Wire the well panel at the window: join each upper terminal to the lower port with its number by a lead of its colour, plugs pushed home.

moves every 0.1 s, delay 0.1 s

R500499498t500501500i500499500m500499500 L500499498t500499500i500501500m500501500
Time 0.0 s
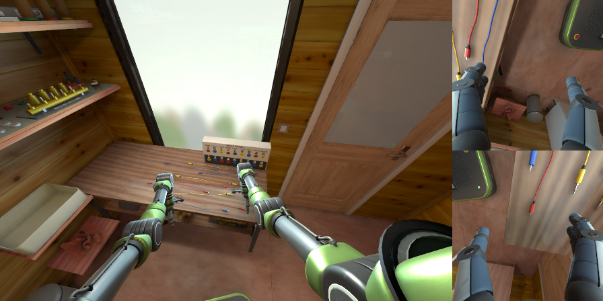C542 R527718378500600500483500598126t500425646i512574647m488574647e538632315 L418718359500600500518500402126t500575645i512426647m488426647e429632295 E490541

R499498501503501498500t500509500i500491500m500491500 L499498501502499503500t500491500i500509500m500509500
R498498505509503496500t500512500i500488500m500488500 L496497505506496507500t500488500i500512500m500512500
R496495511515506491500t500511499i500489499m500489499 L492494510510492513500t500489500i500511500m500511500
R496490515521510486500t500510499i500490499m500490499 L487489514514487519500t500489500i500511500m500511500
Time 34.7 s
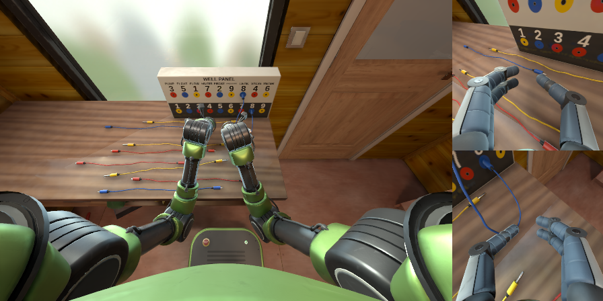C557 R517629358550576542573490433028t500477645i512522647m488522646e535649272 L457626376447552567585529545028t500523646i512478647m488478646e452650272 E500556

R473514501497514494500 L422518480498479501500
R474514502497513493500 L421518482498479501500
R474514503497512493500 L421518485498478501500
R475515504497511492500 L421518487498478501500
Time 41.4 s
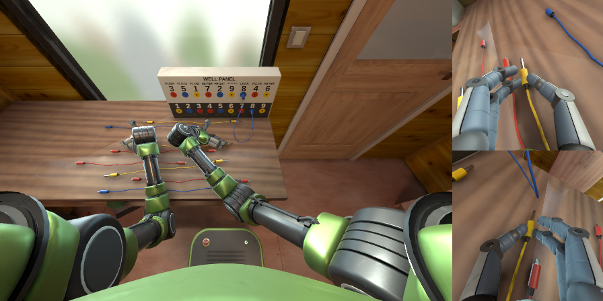C557 R493648364583555509534462414010t500492646i512524647m488513647e511634286 L378648365417555511537538585009t500507645i512476646m488486648e436651269 E500556

R497485487500485500500 L505485486500515501500
R497490489500488500500 L504489489500512501500
R499494493500492500500 L503495493500508500500
R500497496 L502497496
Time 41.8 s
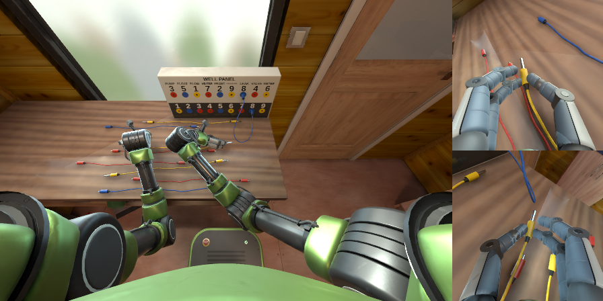C557 R491643361581555522548462421010t500492646i512524647m488513648e513638281 L380643361420554524549538578009t500507645i512476646m488486648e437652264 E500556

hold
hold
hold
R505494496502500502500 L509497501500502500500
R510486494504500505500 L519494503501505500500
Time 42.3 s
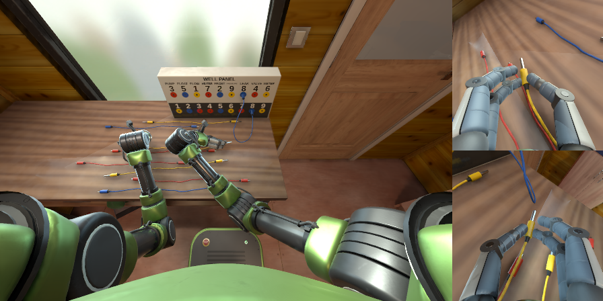C557 R491643361580555524550462422010t500492646i512524647m488513647e514639279 L380643361420555526551538577009t500507645i512476646m488486648e437652263 E500556

R519475495506500508500 L538491505501510501500
R527466499507500511500 L555488506502515501500
R532460504507499512500 L568486506502519500500
R534458508506498512500 L576484506503521500500
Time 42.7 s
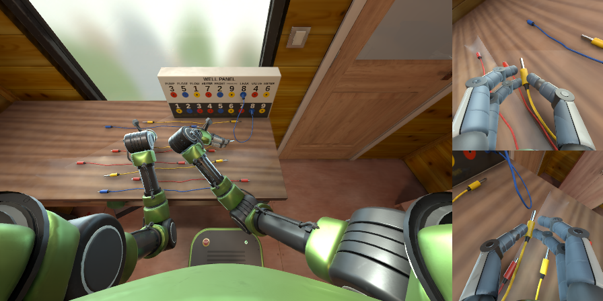C557 R495637360576559527552470420010t500492646i512524647m488513648e517641278 L389641363423554533557538573009t500507645i512476646m488486648e439653262 E500556

R534459511505496510500 L579483505503523500500
R533460513504495508500 L580482504504523500500
R532463514503492506500 L580482502504524500500
R531465516501490505500 L580481501503524500500
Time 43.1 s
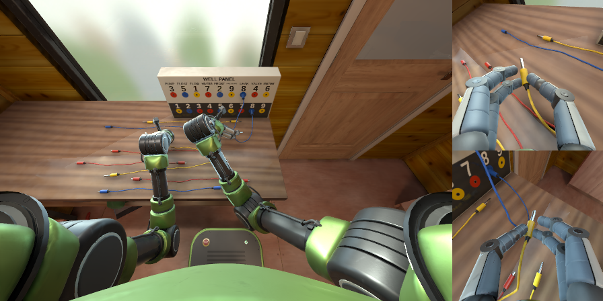C557 R506624363567566534558481421010t500492646i512524647m488513648e521641281 L414636365433552553573536558009t500507645i512476646m488486648e441653258 E500556

R530469517500486502500 L580481500503525500500
R530471520499484500500 L580480500503525500500
R530475522499480498500 L580481501503525500500
R531478523498477496500 L580481502503525500500
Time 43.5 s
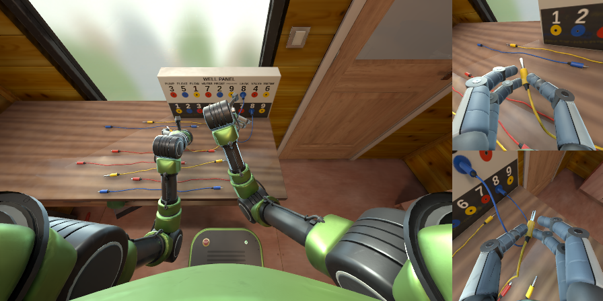C557 R515614369559568542569484429010t500492646i512524647m488513648e524639287 L440630366449550570586534538009t500507645i512476646m488486648e443654256 E500556

R532482525498473494500 L580483503502525500500
R533485527498470492500 L579485505502524500500
R534489527499467491500 L576488508501523500500
R535493526500465491500 L571491511499522501500
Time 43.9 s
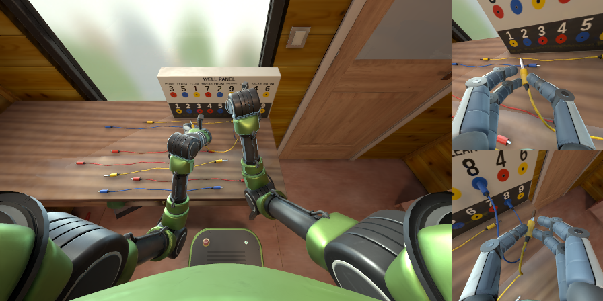C557 R525608378550567556585478451010t500492646i512524647m488513648e531638293 L466625367470548583593534514009t500507645i512476646m488486648e447653261 E500556

R535496524501464491500 L565497517498520502500
R535500523502463491500 L560503522497518502500
R535504521504463492500 L554512531496516503500
R534507519506464494500 L549520540495514503500
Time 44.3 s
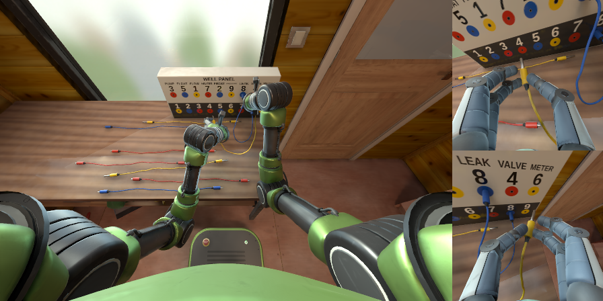C557 R535606387531562572594468487010t500492646i512524647m488513648e543638297 L488623372488549587593536493009t500507645i512476646m488486648e453650269 E500556

R530511516507469496500 L542529548495511503500
R524513515506475498500 L533535551495509502500
R515514514505484499500 L521534547
R507513513 L511529538
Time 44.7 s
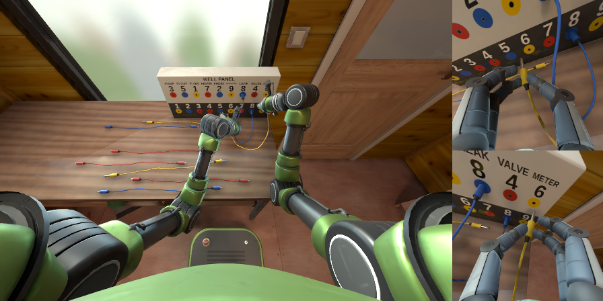C557 R545610393506556582591463519010t500492646i512525647m488513648e554639296 L503631386498553585590538478009t500507645i512476646m488486648e458646280 E500556

R501509509 L504519524500501500500
hold
hold
hold
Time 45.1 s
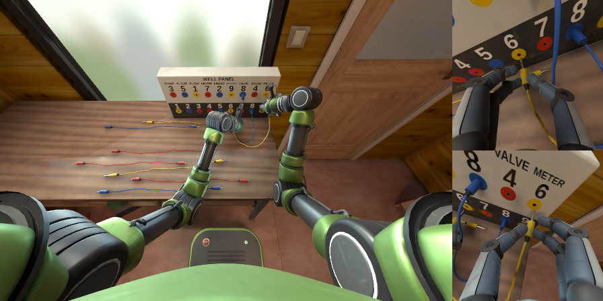C557 R547613396500554584589462524010t500492646i512525647m488513648e557639295 L506639396500555584589538475009t500507645i512476646m488486648e459644284 E500556

hold
R499499499500499500500
hold
hold
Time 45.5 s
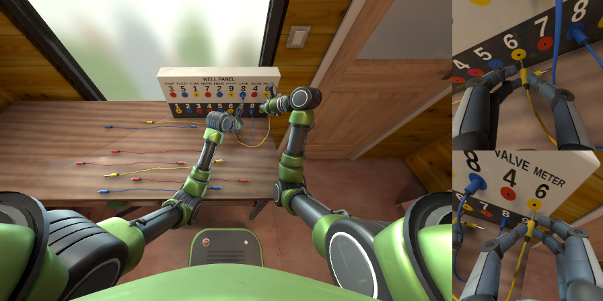C557 R546613397500554584589462524010t500492646i512525647m488513648e556639295 L506639397500554584589538475009t500507645i512476646m488486648e459644285 E500556

R500499499
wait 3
R499499499
R498499499 L498500499
hold
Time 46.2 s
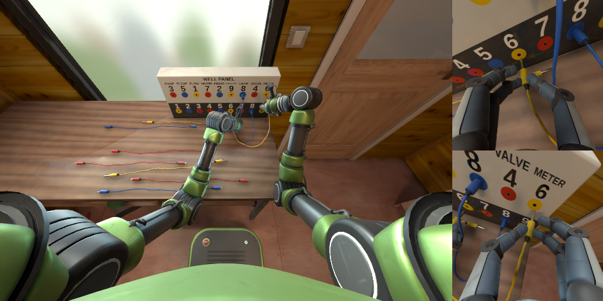C557 R546613397500554584589462525010t500492646i512525647m488513648e557639295 L506639397500554584589538476009t500507645i512476646m488486648e459644285 E500556

hold
hold
hold
R499498503498499500500 L499498502499499500500
R499498507497498500500 L498498504498498500500
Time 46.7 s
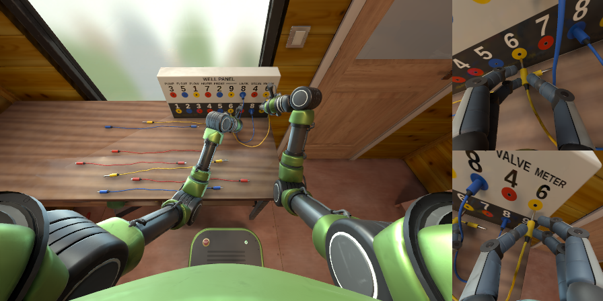C557 R546613397500554584589462525010t500492646i512525647m488513648e557639295 L505640397500554584589538476009t500507645i512476646m488486648e459644284 E500556

R499498510 L498498507
R499499510 L499498508
R499499511 L499498510
R499499511 L500498511
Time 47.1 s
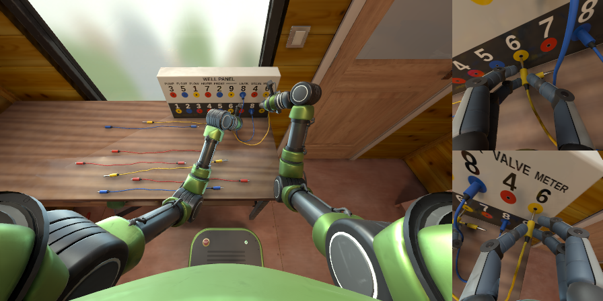C557 R546613400498557582589463528010t500492646i512525647m488513648e557637298 L505639399498556583590538476009t500507645i512476646m488486648e460643286 E500556

R500498509 L499499508
hold
R499499501
hold
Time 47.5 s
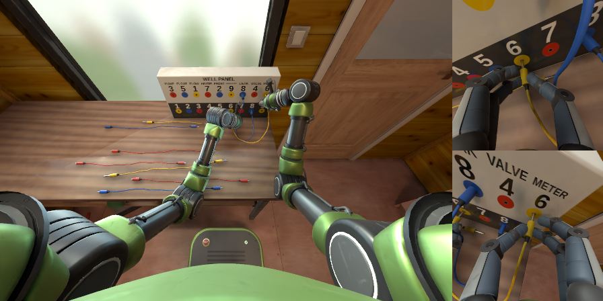C557 R546613403498557582589463528010t500492646i512525647m488513648e557636300 L505639401498556583589538476009t500507645i512476646m488486648e460641289 E500556

hold
hold
hold
R500499502 L500499503
R500499505 L500499505
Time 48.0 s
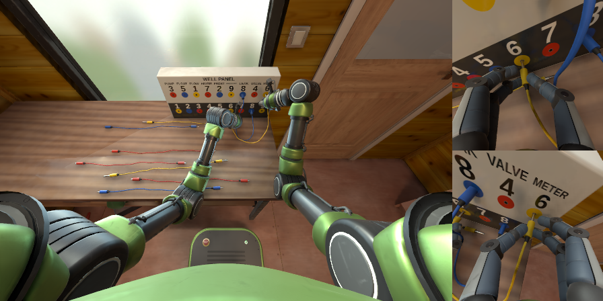C557 R546613403498557582589463527010t500492646i512525647m488513648e557636300 L505639402498556583589538476009t500507645i512476646m488486648e460641289 E500556

L499499506
R499499504
L499500502
hold
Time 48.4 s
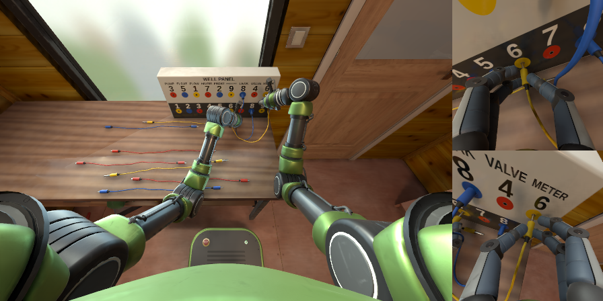C557 R546613404498557582589463528010t500492646i512525647m488513647e557635301 L505639403498556583590538476009t500507645i512476646m488486648e460641290 E500556

hold
R499499501t500509497m500484494 Lt500506499i500508500m500501498
R500500499t500503499m500494498 L499500500t500514500i500507500m500496498
R500501496501500500500t500499500i500501500m500501500 L499501497500501500500t500515500
R501502491502501500500t500498500i500503500m500502500 L498502492501501500500t500510500m500496499
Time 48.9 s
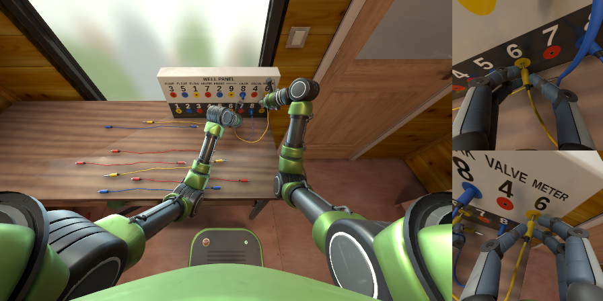C557 R546613404498557582589463528011t500491646i512525647m488513648e557635301 L505639404498556583590538476013t500513645i512481646m488486647e460641290 E500556

R501503487t500497500i500504500m500503500 L498503488t500501500m500499500
R501503485502502500500i500502500 L498503487502501500500t500497500
R500501488t500496500i500499500m500503500 L498501490m500501501
R500501493t500494499i500496500m500501499 L499501494501501500500t500498500
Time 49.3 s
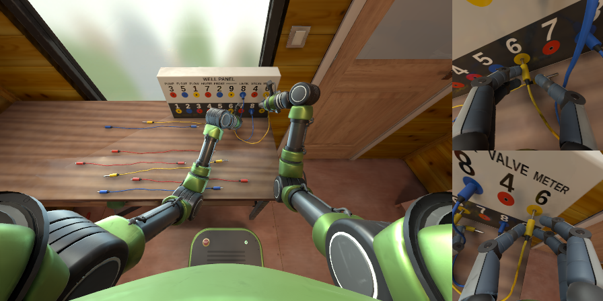C557 R546614401499555583589462526017t500488646i512528647m488516648e557638298 L505640401499555583589538476020t500520645i512483646m488483646e459642287 E500556

Ri500494500
Ri500493500
Ri500493500
hold
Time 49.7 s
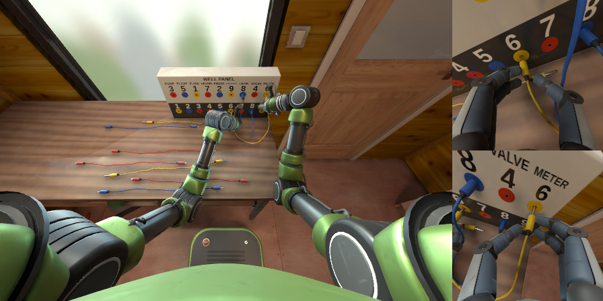C557 R547614399500555584589462525020t500483645i512522647m488517647e557639296 L505641399500554584589538475018t500518645i512483646m488483647e459643286 E500556

hold
hold
R499502497t500504501i500494500m500494500 Lt500496500i500504500m500505500
R500505496 L500499500
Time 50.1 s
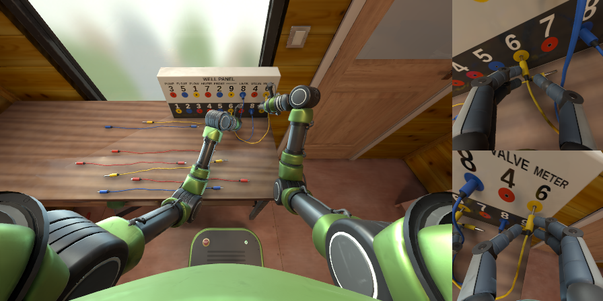C557 R547614399500555584589462525018t500482645i512517647m488517647e557639296 L505641399500554584589538475018t500518645i512483646m488483647e459643286 E500556

Rt500505500i500494500m500494500 Lt500496500i500504500m500506500
Rt500506500i500494500m500494500 Lt500496500i500504500m500506499
Rt500506500i500494500m500494500 Lt500496500i500504500m500506499
Rt500506500i500494500m500494500 Lt500496500i500504500m500505500
